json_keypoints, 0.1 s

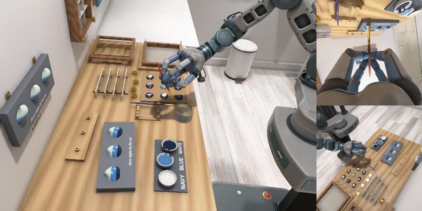R 550 -114 174, 72 59 -36, -10 60 79, 12, tips 0 -15 157, 15 0 157, 0 16 156, -14 0 157. Base. Camera 563 620 670, 1 -77 -64, -99 -7 8
{"arm": {"points": [463.1, -185.0, 217.1, 551.6, -124.0, 161.4, 548.4, -104.6, 186.9], "thumb": [0.0, -14.8, 156.6], "index": [15.3, 0.0, 157.2], "middle": [0.0, 16.4, 156.4], "ring": [-14.3, 0.0, 157.1]}, "base": [0.0, 0.0, 0.000]}

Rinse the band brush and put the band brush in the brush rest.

{"arm": {"points": [483.9, -175.8, 222.8, 568.2, -119.9, 157.4, 569.1, -107.0, 172.7], "thumb": [1.0, -8.7, 154.2], "index": [3.2, -4.0, 151.2], "middle": [3.0, 8.3, 152.4], "ring": [-6.2, -4.0, 152.9]}, "base": [0.1, 0.0, 0.000]}
